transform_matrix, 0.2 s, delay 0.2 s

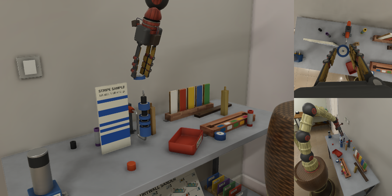R 592 310 310, 37 2 -93, 6 -100 0, 46. Camera -116 905 442, 72 -64 -25, -67 -74 -4
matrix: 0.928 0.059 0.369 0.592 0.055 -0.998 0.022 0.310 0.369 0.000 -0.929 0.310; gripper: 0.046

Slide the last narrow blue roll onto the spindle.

matrix: 0.926 0.086 0.367 0.586 0.084 -0.996 0.020 0.299 0.367 0.012 -0.930 0.270; gripper: 0.041
